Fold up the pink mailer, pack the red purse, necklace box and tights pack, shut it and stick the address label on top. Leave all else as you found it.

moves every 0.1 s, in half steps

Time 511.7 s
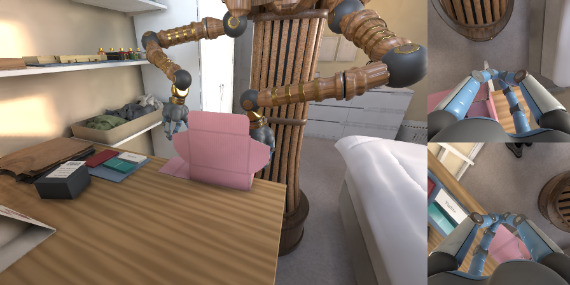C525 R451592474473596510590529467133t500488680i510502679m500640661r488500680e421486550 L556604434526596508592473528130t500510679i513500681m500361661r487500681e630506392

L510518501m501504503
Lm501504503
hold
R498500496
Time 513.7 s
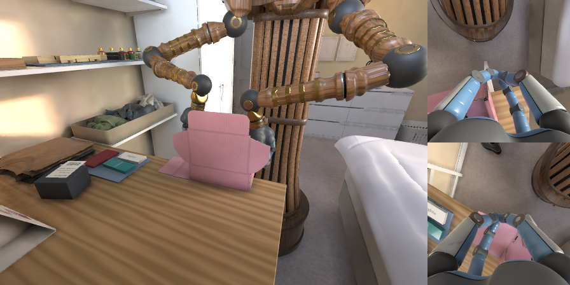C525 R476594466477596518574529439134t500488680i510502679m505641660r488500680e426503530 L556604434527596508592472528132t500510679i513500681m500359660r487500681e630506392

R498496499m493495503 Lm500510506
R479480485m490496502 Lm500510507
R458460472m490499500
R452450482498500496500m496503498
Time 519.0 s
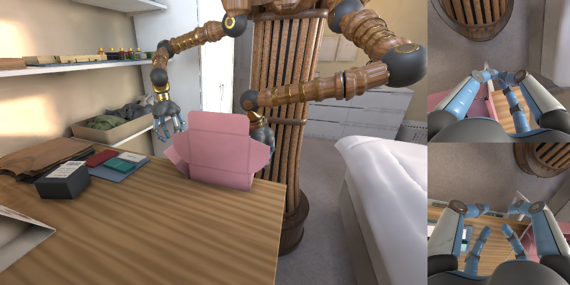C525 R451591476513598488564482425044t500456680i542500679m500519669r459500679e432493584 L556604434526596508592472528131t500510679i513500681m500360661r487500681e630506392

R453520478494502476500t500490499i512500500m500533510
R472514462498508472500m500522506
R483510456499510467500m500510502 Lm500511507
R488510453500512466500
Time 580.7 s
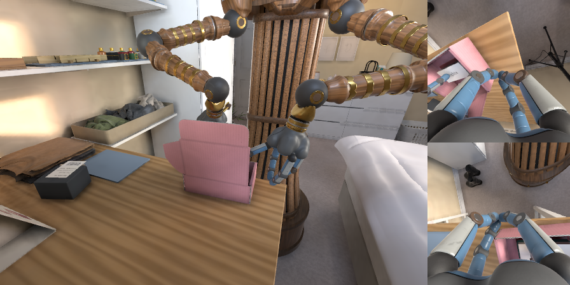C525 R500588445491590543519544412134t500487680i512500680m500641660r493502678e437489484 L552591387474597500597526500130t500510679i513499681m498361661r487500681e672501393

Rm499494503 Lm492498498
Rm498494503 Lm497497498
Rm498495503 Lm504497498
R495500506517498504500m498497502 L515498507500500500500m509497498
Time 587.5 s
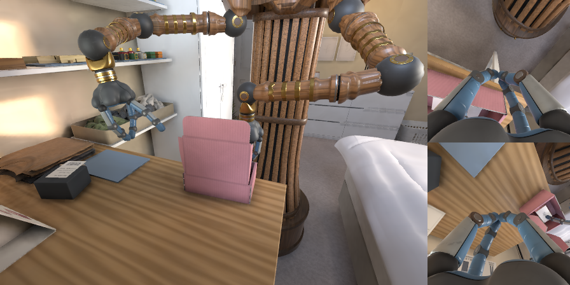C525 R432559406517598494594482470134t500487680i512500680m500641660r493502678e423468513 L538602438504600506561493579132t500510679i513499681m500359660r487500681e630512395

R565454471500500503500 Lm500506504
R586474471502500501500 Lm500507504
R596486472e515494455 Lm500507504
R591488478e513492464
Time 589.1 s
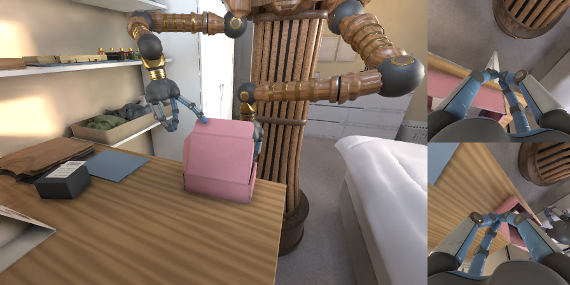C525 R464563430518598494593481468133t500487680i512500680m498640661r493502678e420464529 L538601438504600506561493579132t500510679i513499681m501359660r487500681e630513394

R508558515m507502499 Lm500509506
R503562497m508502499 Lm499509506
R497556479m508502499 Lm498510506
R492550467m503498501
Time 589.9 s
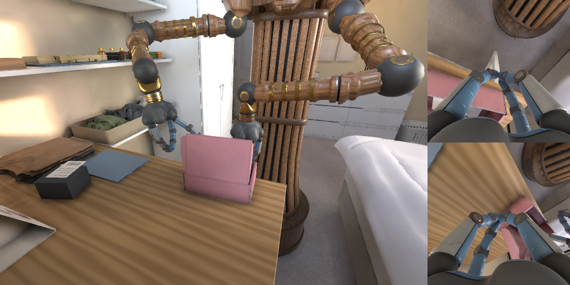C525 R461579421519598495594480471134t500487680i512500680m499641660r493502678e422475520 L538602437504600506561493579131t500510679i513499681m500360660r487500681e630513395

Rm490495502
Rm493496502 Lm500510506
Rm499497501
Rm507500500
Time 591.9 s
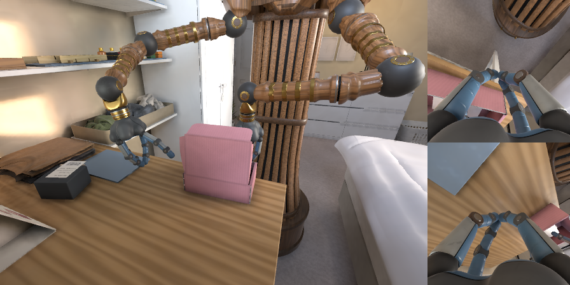C525 R436591416525597492592474471133t500487680i512500680m500639661r492502678e424487518 L538601437504600506561493579130t500510679i513499681m500360661r487500681e630512394

R543502545499502502500e493496536
R550506540500504500500e495504530 Lm500510507
R554506536500508500500e495500530
R562500530500516500500m500502499e496500526
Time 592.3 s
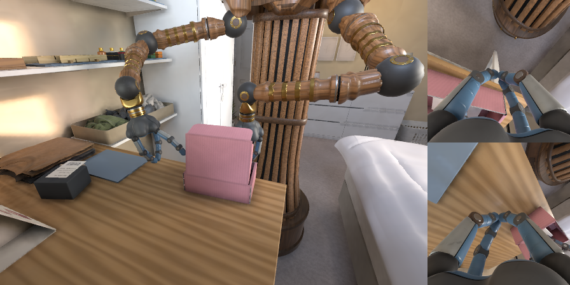C525 R446593424524597490590474466133t500487680i512500680m499639661r492502678e422486527 L538602438504600506561493579132t500510679i513499681m500359660r487500681e630513395

R567494521501524498500m501502499e497496519
R566492507501526498500m501504498e499496504 Lm499512508
R562492493500524500500m502504497e502502489 Lm499513509
R555494479500520500500m502504497e504506477
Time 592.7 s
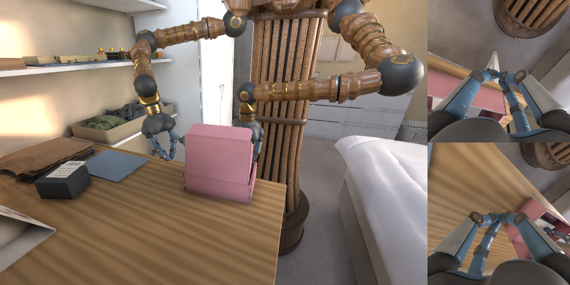C525 R459591425522597486582474449133t500487680i512500680m501639662r492502678e421485529 L538602438504600506561493579132t500510679i513499681m500359660r487500681e630512395

R545496470500516500500m501501498e506508466 Lm499514509
R529498457500512500500m499499500e508508457
R516498451m497497501e511510451
R508500467m495499500e508508467
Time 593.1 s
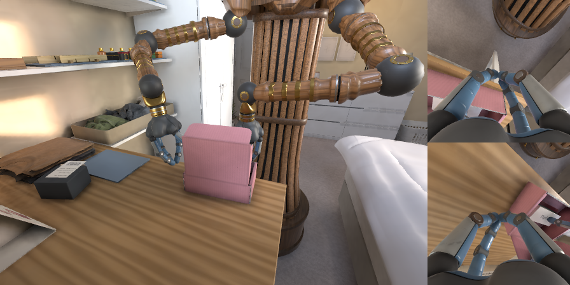C525 R465591415521597485578474444130t500487680i512500680m502636663r492502678e423486521 L538602438504600506561493579131t500510679i513499681m500359660r487500681e630512395

Rm493502499e503504487 Lm500514509
R500498500m493505497
R500498500500502500500m494505497 Lm500514509
Rm497506496
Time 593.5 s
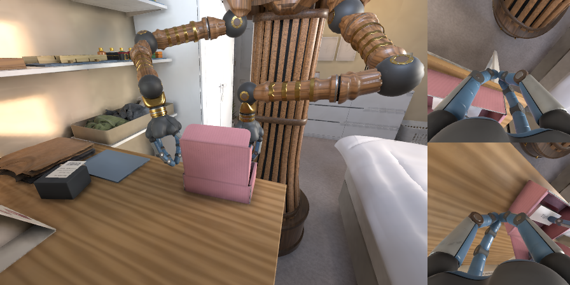C525 R465591415521597485579474444132t500487680i512500680m496638662r492502678e423486520 L538602438504600506561493579131t500510679i513499681m500360660r487500681e630512395

R499498504m501506496
R487498531500496500500m504505496
R473498559500490500500m507502498 Lm500514509
R468496573500488500500m507497501
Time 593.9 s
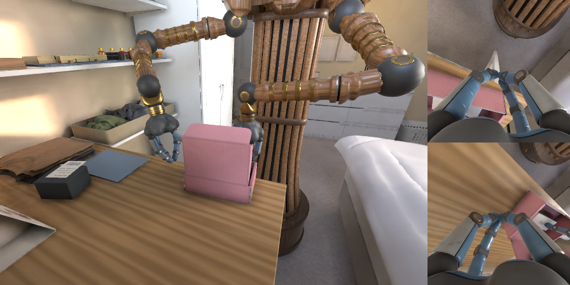C525 R461591423522597486581474448136t500487680i512500680m502642659r492502678e422486526 L538602437504600506561493579131t500510679i513499681m500360660r487500681e630512395

R468496573500490500500m505495503e490486563
R470492572502494501500m499497502e492480562
R470484572502500501500m496501500e495478561
R474476570503512503500m495502499
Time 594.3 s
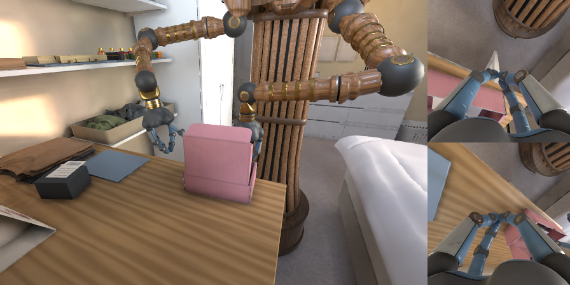C525 R454589439521597486583475450133t500487680i512500680m502639661r492502678e420481541 L538602437504600506561493579131t500510679i513499681m500360660r487500681e630512395

R477468567505522504500
R481464565505528504500
R482464561505528504500 Lm499514509
R489478538503516503500
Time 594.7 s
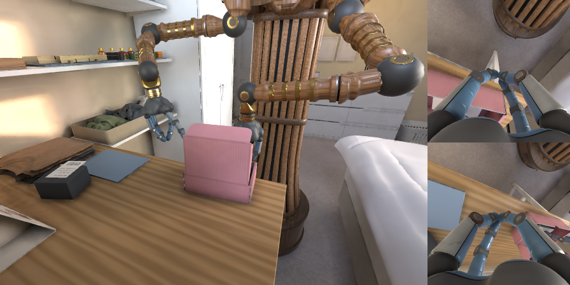C525 R449582453515598485572479434134t500487680i512500680m500640661r492502678e421474557 L538601438504600506561493579131t500510679i513499681m500360660r487500681e630512395

hold
Lm499513509
hold
hold
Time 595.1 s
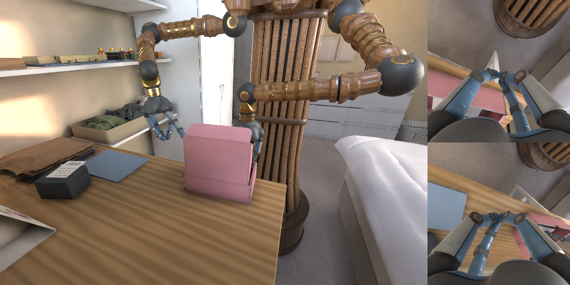C525 R449582453515598485572479434134t500487680i512500680m500640661r492502678e421473558 L538602438504600506561493579131t500510679i513499681m500359660r487500681e630512395

R503496503 Lm500514509
R511486494504504501500t500479500i522500500m500435524r473498502 L508496499512502489500
R525472477509508502500t500476499i527500501m500401519e492476451 L512466489512508489500m500515510
R536460465510510504500t500476499i529500499m500427512r469499500e492468430 L528448480513516491500m500512508
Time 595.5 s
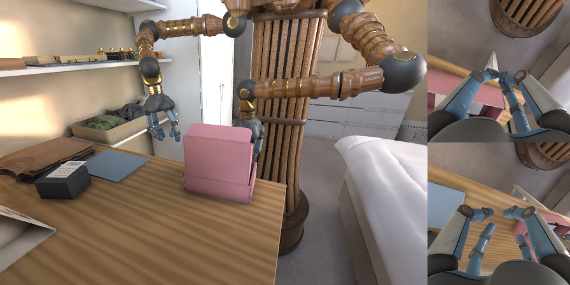C525 R452578450514598489569482430081t500467680i531500680m500567683r471500679e420471554 L540597436508599508564489576120t500510679i513499681m500371668r487500681e630511394

R537454463513510503500t500485499i518500500m500459496r480500500 L549448477509524492500m500500501
R540454466513510503500 L565454477505532494500m500491494
R539454467513510503500t500496500i504500500m500493498r495500500 L568458477504534495500m500489493e543454481
R537456466513510503500 L565460474503534497500m500492494e544452483
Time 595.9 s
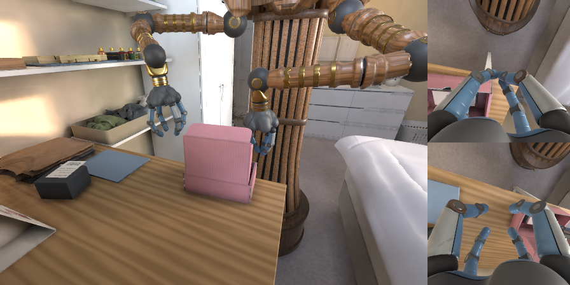C525 R460568442511599497564491424070t500456679i544500679m500545679r455500679e419464539 L553587430512599509579484559128t500510679i513499681m500363663r487500681e640502389

R536458465513510503500 L562462469503534497500e543456487
R536458465513510503500 L555470461502536494500m500498498e536458489
R537456466512510505500 L549478452502536494500e529460491
R537456466510510504500 L541484446502534494500e523460491
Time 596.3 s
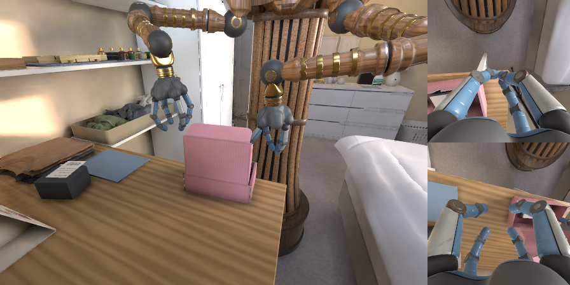C525 R467559435508600506558500418070t500456679i544500679m500545679r455500679e421457523 L564581421517598507592481535130t500510679i513499681m500360661r487500681e649492387

R539458465511510502500 L540488442501532493500
R537458466513510503500 L535490441501534493500
R537456466513510503500e524478423 L533490441501534493500
R539460465513510503500e526476427 L530490438500534494500
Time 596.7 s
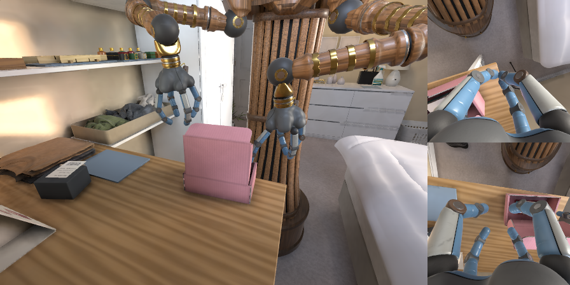C525 R474550427507599515551509414070t500456679i544500679m500545679r455500679e425452509 L571579407523597503597476511130t500510679i513499681m500360661r487500681e653484385

R538464462510510504500 L528490440500534494500
R540472460509508502500 L522490453500526494500
R539482457507504501500 L511494478
R539494455e529506435
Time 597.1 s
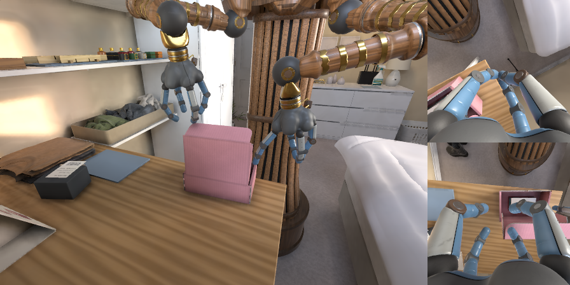C525 R482545418506598521546515413070t500456679i544500679m500545679r455500679e430450495 L575578399526596499596474496130t500510679i513499681m500360661r487500681e655480385

R541500453503500500500e531510437
R542502452e532514438
R543504453501500498500e534518439
R542502452e537518439
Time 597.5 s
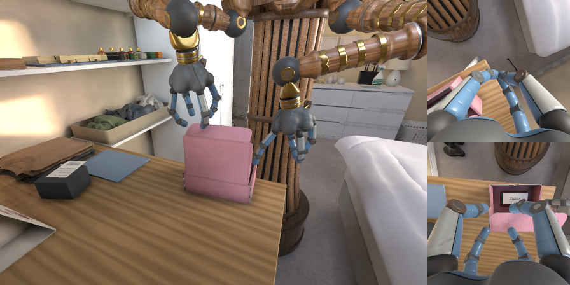C525 R491546407507597523546517413070t500456679i544500679m500545679r455500679e437451482 L575578399526596499596474496130t500510679i513499681m500360661r487500681e655480385

R542502452500500500500e538518440
R542502452500500500500e540514445
R542502452500500500500
R542502452500500500500
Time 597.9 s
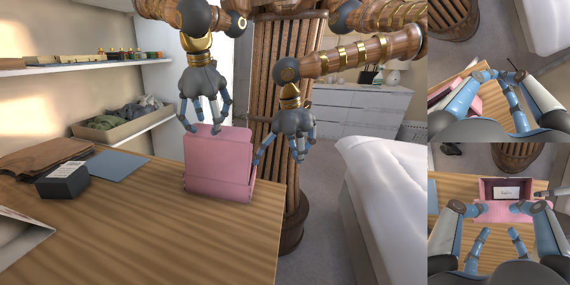C525 R500546395507597524547518413070t500456679i544500679m500545679r455500679e445454470 L575578399526596499596474496130t500510679i513499681m500360661r487500681e655480385

R542502452501500498500
R531502464
R516500485
hold
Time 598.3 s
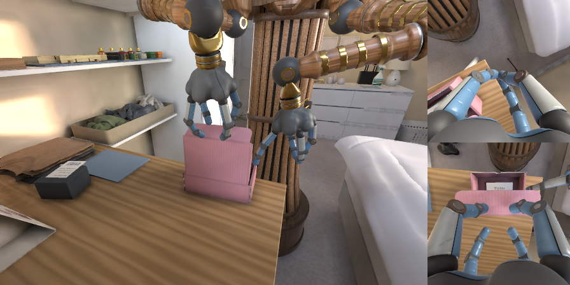C525 R505547389508597525547518413070t500456679i544500679m500545679r455500679e452457462 L575578399526596499596474496130t500510679i513499681m500360661r487500681e655480385

hold
hold
hold
L500512503
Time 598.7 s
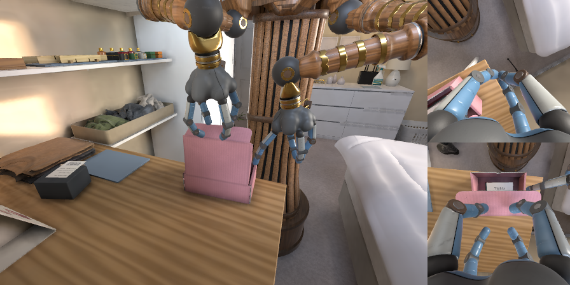C525 R505547389508597524547518413070t500456679i544500679m500545679r455500679e451457463 L575578399526596499596474496130t500510679i513499681m500360661r487500681e655480385

L499524504
L500528506
R500502503e507498492 L500528506e493514502
R502518510 L505528504e496512502
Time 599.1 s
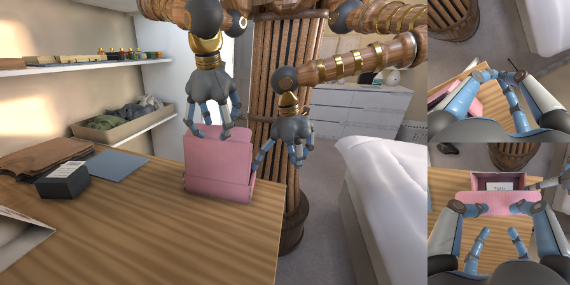C525 R505548389508597524547518413070t500456679i544500679m500545679r455500679e451456462 L575584400526596499596474496130t500510679i513499681m500360661r487500681e654483385

R504534520 L509526502
R508534531 L511526502
R511524536 L511526502
R512524542 L509524502
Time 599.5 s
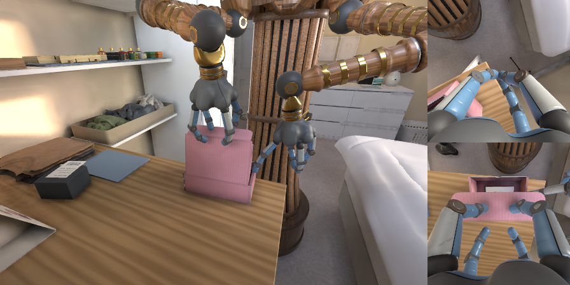C525 R507554396508597524547518413070t500455679i544500679m500545679r455500679e449459465 L576588400521598499598479496133t500510679i513499681m500358659r487500681e658486386

R510524543e488506514 Lm501504502
R512526542 L504512501m501506503e469504497
R512526542e489512509 Lm501506503e461498496
R512526542499500502500i501500501 Lm501506503
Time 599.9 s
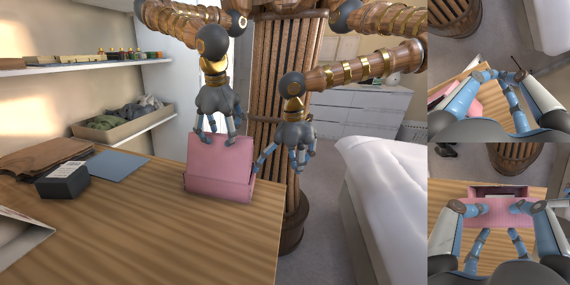C525 R510560405508597524547518413070t500455679i545500679m500545679r455500679e446460468 L576589399520598499598480496131t500510679i513499681m500360660r487500681e660486386

R512532542496500502500 Lm500505503
R511530539490500502500 L506510502500500484500m500505503
R511530539486500504500
R511530539478500507500i499500499 L506510502m499504502
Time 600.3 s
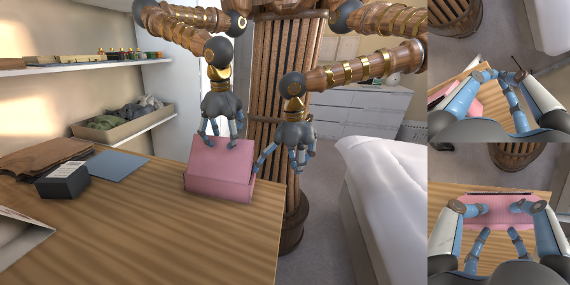C525 R512567412505599515546511412070t500455679i546500680m500545679r455500679e442462473 L576589399519598499598481497131t500510679i513499681m500360661r487500681e660486387

R510528535474500509500i498500499e482492524
R507516522483500504500e492494512
R503504508494500500500r501499500 Lm499503502
Rm501499500
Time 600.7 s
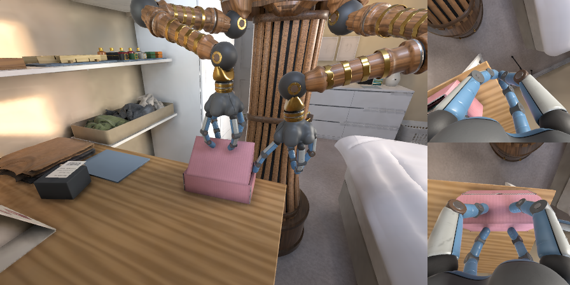C525 R513570416501600504546503411071t500455679i545499679m500545679r455500679e440461476 L576589400519598499598481496131t500510679i513499681m500360660r487500681e660487387

Ri499501500 Lm500503502
Lm500504503
R500502503499500502500t500503500i497502500m500497500r504500500
R502506504488500505500t500506500i491501500m500494500r509500500 Lm501506504
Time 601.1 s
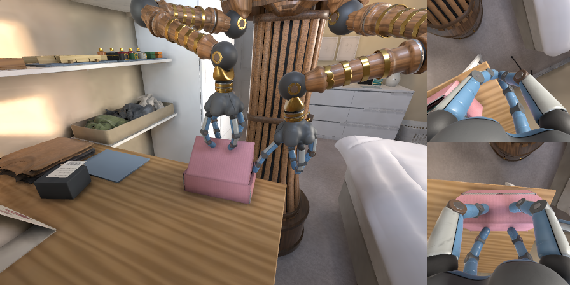C525 R513570416501600503546502411067t500457679i545499679m500544679r456500679e440460476 L576589400520598499598480496132t500510679i513499681m500358660r487500681e660487386

R503512508475500507500i494501500r506500500 Lm501507504
R503512508475500507500t500506499i493501499m500494499r507500499 Lm501508505
R503510508479500506500t500505500i499501499m500494500r506500499 Lm500508505
R502510507479500506500t500505498i490501496m500492497r509500496 Lm500508505
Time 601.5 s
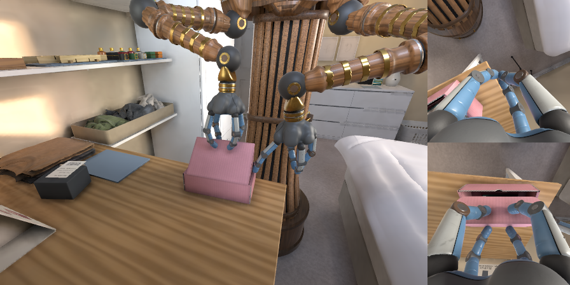C525 R514572417495599486547489412055t500463679i541500679m500538679r463500679e438460479 L576589400520598499598480497131t500510679i513499681m500360660r487500681e660487386

R502512507479500506500r508500497
R502510507479500506500e493510508 Lm499508505
R502510507482500506500
R502512504482500506500i495501499r503499499
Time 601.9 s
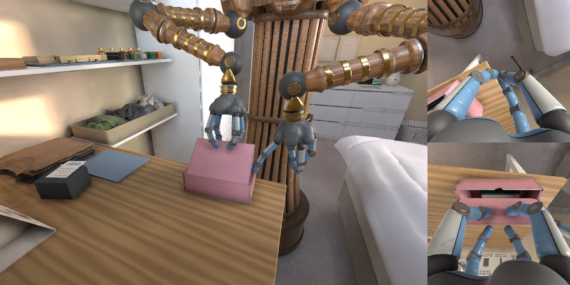C525 R514574417491595471548479415048t500466677i536499677m499533677r467501677e436463481 L576589400519598499598481496131t500510679i513499681m500360660r487500681e660487386

R502514504479500506500
R500516506475500507500
R499520507471502509500
R501526511471502509500 Lm500508505
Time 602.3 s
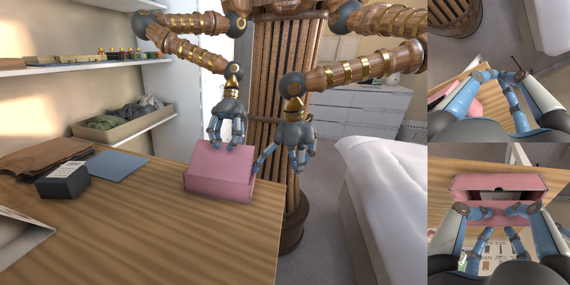C525 R514578418486588454549466420046t500467677i534499677m500532676r469501676e435471483 L576589400519598499598481496131t500510679i513499681m500360660r487500681e660487387

R503530515472500508500e506562505 Lm501507505
R504532517474500509500
R504530514478500507500
R503520508486502504500
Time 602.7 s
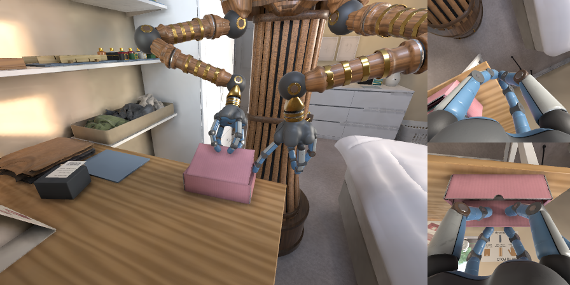C525 R515583421482578440551455427046t500467677i534499677m499532676r468501677e436484485 L576589399520598499598480497132t500510679i513499681m500359660r487500681e660487386

Lm500509506
hold
hold
R500502503513500498500t500499500i499502500m501501500r500499500
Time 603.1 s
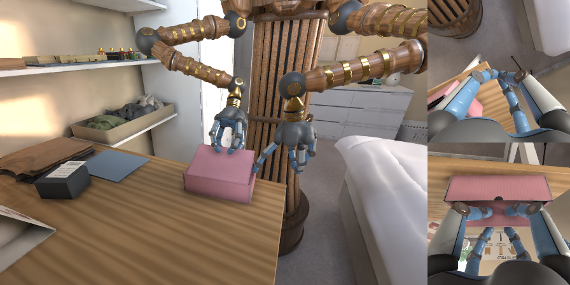C525 R515584421481577439551454427046t500467677i534498677m499532676r468501677e436486485 L576589399520598499598480497132t500510679i513499681m500359660r487500681e660487386

R500504506525500493500t500495501i504502501m501505501r495499501 Lm499510506
R500504506532500491500t500491502i508502501m501510502r490498502
R502502507535500490500t500490502i509502501m501510502r489498502e502444483 L506506502
R503502505536500489500i508502501m501509502r490498502 L507482501
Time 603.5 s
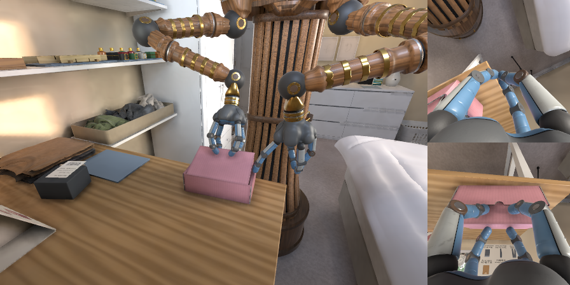C525 R515585423487591459549470418066t500457679i543500679m499542678r458501679e436477483 L576588400520598499598480496129t500510679i513499681m499362661r487500681e660487386

R503502505538500490500t500497500i504500501m501506501r493498501 L511456496m500508505
R502500507538500490500i501500500m502505501 L522444487499502489500m500500501
R503500505537500487500 L534448479498506493500m501494496
R505504504537500487500m502501500r501500500e515474476 L532462467500514497500m501493496
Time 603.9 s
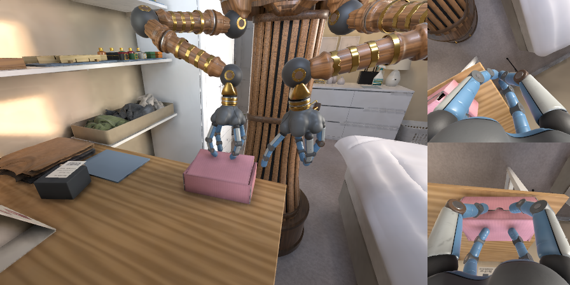C525 R516586425495599485547489412074t500455679i545500679m500548679r452500679e437469479 L581578396525597498597475493127t500510679i513499681m500364663r487500681e662480386

R502506501536500489500m502499500r503500499 L521474457500520497500
R500512500532500491500m501498500 L511486469500514497500m500497498e497478497
R500514500529500491500
R500516503522500493500m501497500r501500500
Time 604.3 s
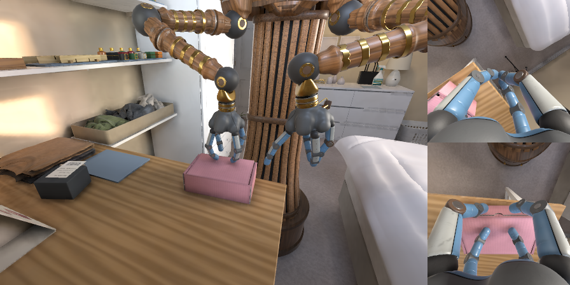C525 R516588425503600508546506412072t500455679i545500679m500547679r455500678e441468475 L583575390526597496595474485131t500510679i513499681m500360661r487500681e664475386

R502516504515500495500
R502512507e510512488
R500500503m500498500
R500478503m500499500
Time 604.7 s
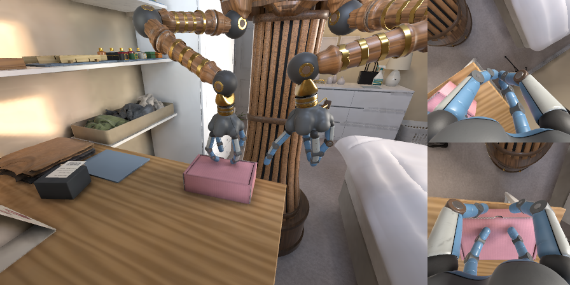C525 R517589426504599513547509412070t500455679i545500679m501544679r455500679e442470474 L583575390526597496595474485131t500510679i513499681m500360660r487500681e664475386

R500452503 L500500500
R500438503
R502442501m499501500e499464502
R499466502 Le498502499
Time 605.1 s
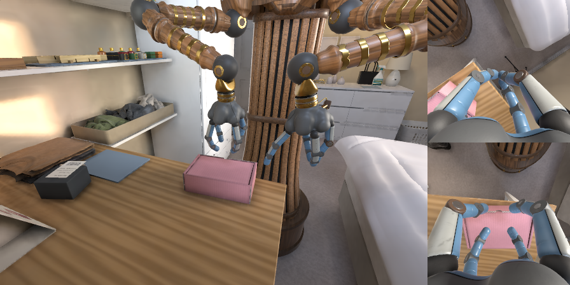C525 R516577426504599512547509412070t500455679i545500679m500544679r455500679e440462475 L583575390526596496595474485131t500510679i513499681m500360660r487500681e664474386

R500488500
Re504502495
hold
R502502504
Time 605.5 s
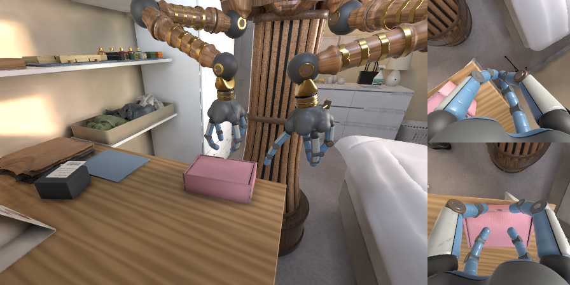C525 R516577426504599513547509412070t500455679i545500679m500545679r455500679e440461475 L583575390526597496595474485131t500510679i513499681m500360660r487500681e664475386

hold
hold
L500498503
L502498504
hold
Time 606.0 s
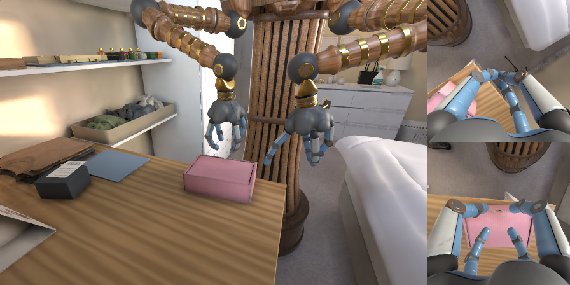C525 R516577426504599513547509412070t500455679i545500679m500545679r455500679e440461475 L583575390526597496595474485131t500510679i513499681m500360660r487500681e664475386

hold
hold
Rt500511502i493500501m500493501r495500500
Ri492500501
Rt500513500i484500494m500493501
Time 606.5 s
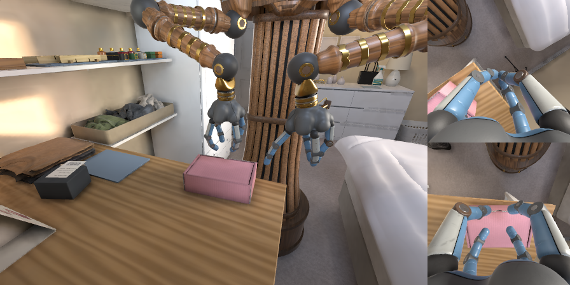C525 R516577426504599513547509412055t500465681i538500680m500540680r452500679e440461475 L583575390526597496595474485131t500510679i513499681m500360660r487500681e664475386

Rt500512498i484500494m500493501
Ri484500493m500492500
Ri485500492m500490499
Ri485500491m500490498
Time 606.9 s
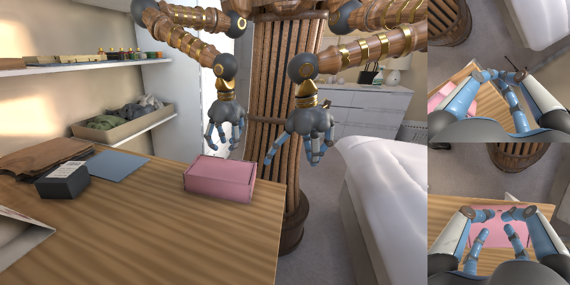C525 R516577426504599513547509412035t500475679i518500669m500530680r451500679e440461475 L583575390526597496595474485131t500510679i513499681m500360660r487500681e664475386

Ri486500491
Ri488500492
Ri489500493
Ri490500494
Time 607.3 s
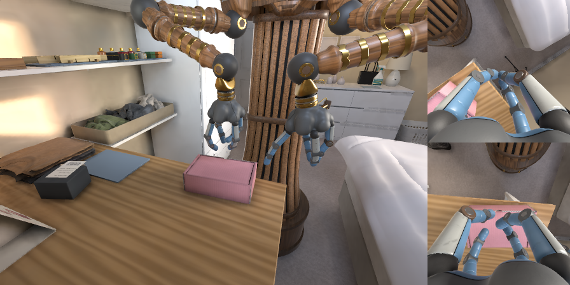C525 R516577426504599513547509412030t500475679i503500660m500525679r451500679e440461475 L583575390526597496595474485131t500510679i513499681m500360660r487500681e664475386

Ri490500494
R493498505i490500494
R460494518489506501500i491500493
R423490534479514500500i491500493
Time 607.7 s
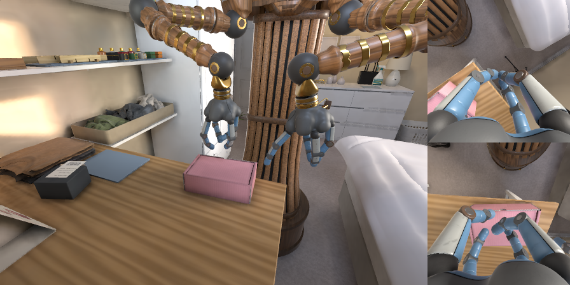C525 R511576428504600507544505410030t500475679i491500652m500525679r451500679e437460479 L583575390526597496595474485131t500510679i513499681m500360660r487500681e664475386

R405488542474518499500i491500492e432474621
R404490544472518499500i491500493e441478629
R405490542472516499500i493500493e449486638
R407492541474516499500e459496639
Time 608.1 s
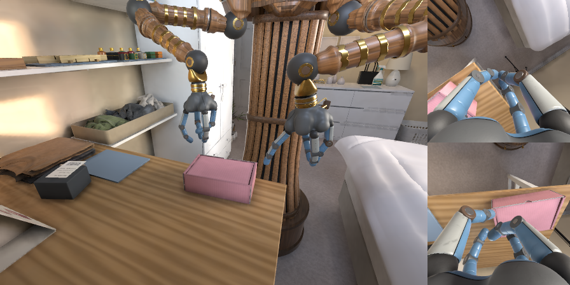C525 R490574436504599486532486406030t500475679i481500644m500525679r451500679e424456509 L583575391526597496595474485131t500510679i513499681m500360660r487500681e664475386

R405492534474516499500e470498635
R406500527474516499500
R404506520476516500500i499500500
R403506514475516502500
